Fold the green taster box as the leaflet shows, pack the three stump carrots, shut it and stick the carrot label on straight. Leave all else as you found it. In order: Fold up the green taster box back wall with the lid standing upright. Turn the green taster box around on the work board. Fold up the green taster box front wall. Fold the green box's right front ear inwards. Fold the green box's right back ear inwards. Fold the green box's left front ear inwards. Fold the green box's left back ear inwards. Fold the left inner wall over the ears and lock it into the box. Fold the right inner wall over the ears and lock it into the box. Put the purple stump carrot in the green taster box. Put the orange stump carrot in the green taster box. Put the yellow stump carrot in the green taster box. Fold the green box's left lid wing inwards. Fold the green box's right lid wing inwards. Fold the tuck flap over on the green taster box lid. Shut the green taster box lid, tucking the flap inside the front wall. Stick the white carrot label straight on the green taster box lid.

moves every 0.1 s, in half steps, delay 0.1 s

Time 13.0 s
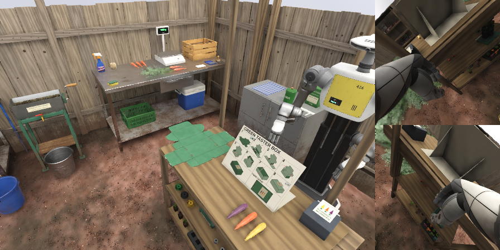C535 R650726526500600500439500420029t515528634i525574635m506574635r489575631e707725602 L712726447500600500592500539029t515472634i525427635m506426635r489426631e802724480

B501500492
B502500481
R500500502 B503499469
B504499458
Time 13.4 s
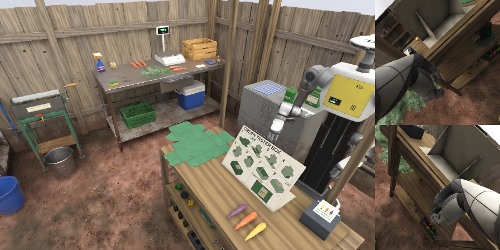C535 R649725530500600500437500423029t515528634i525574635m506574635r489575631e708725604 L707726449500600500594500535029t515472634i525427635m506426635r489426631e800724479

B506499448
B507498438
B507498432
B507498426
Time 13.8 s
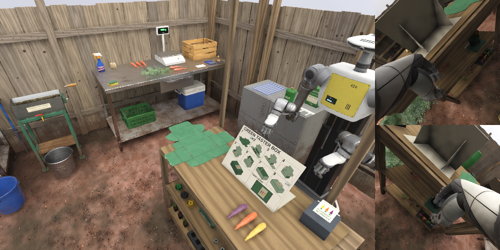C535 R644726548500600500425500434029t515528634i525574635m506574635r489575631e714725611 L689726459500600500598500520029t515472634i525427635m506426635r489426631e786724474

R502498502 B508498422
B508497420
B509498419
B508498422
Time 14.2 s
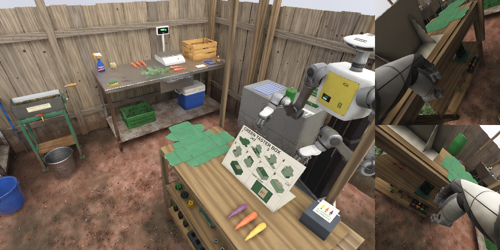C535 R643726575500600500412500453029t515528634i525574635m506574635r489575631e725725620 L666726478500600500600500497029t515472634i525427635m506426635r489426631e765724470

B508498425
B507498430
B507498436
B506498444
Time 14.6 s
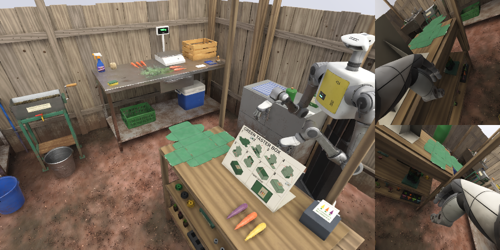C535 R648726600500600500404500473029t515528634i525574635m506574635r489575631e738725627 L649726500500600500597500475029t515472634i525427635m506426635r489426631e743724471

B505499454
B503499464
B502499475
B501500487
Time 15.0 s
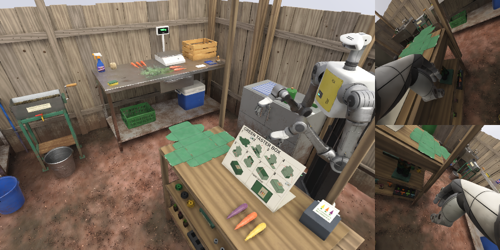C535 R653726614500600500401500486029t515528634i525574635m506574635r489575631e747725629 L641726515500600500593500463029t515472634i525427635m506426635r489426631e730724475

B501501494
B503501490
B506502480
B509504469
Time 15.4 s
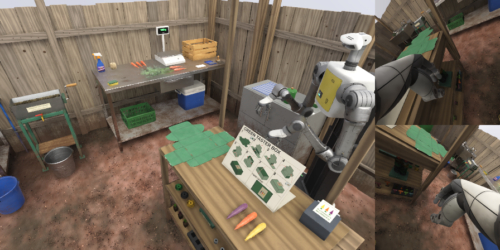C535 R655725617500600500401500489029t515528634i525574635m506574635r489575631e749725629 L640726518500600500592500460029t515472634i525427635m506426635r489426631e727724476

B512505458
B514505449
B516505441
B518506434
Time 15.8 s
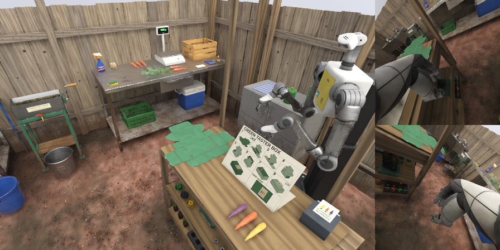C535 R658726629500600500400500502029t515528634i525574635m506574635r489575631e753725629 L630726532500600500586500448029t515472634i525427635m506426635r489426631e713724478

B520507427
B521507423
B522508420
B523508418
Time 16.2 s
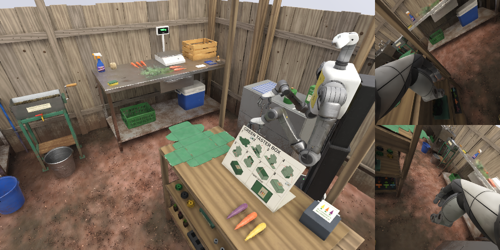C535 R668726646500600500403500523029t515528634i525574635m506574635r489575631e760725626 L620726559500600500572500431029t515472634i525427635m506426635r489426631e690724487

B523507418
B522507419
B521507423
B520507426
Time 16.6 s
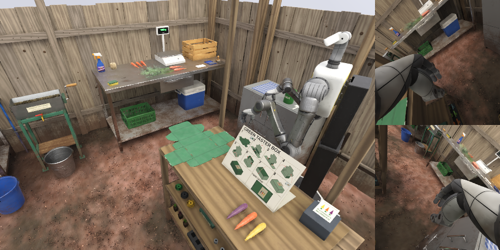C535 R683726663500600500411500546029t515528634i525574635m506574635r489575631e768725621 L616726589500600500554500416029t515472634i525427635m506426635r489426631e667724503

B519507432
B517506438
B515505446
B512504455
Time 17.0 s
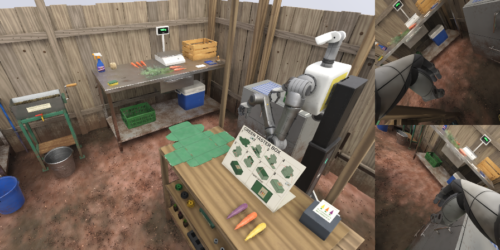C535 R698726673500600500422500562029t515528634i525574635m506574635r489575631e773725615 L618726614500600500537500407029t515472634i525427635m506426635r489426631e650724521

B509504465
B507503476
B504502487
hold
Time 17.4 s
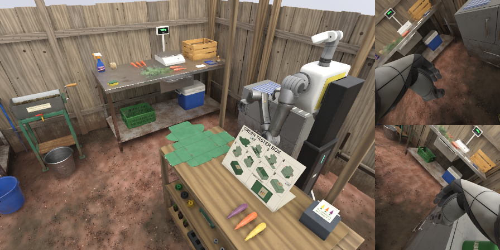C535 R706726677500600500428500569029t515528634i525574635m506574635r489575631e776725612 L620726625500600500528500404029t515472634i525427635m506426635r489426631e643724531

hold
hold
hold
hold
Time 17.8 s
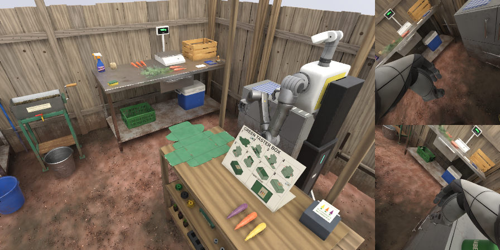C535 R706726677500600500428500570029t515528634i525574635m506574635r489575631e776725612 L621726626500600500527500404029t515472634i525427635m506426635r489426631e642724532

hold
B505500501
B515500502
B528499503
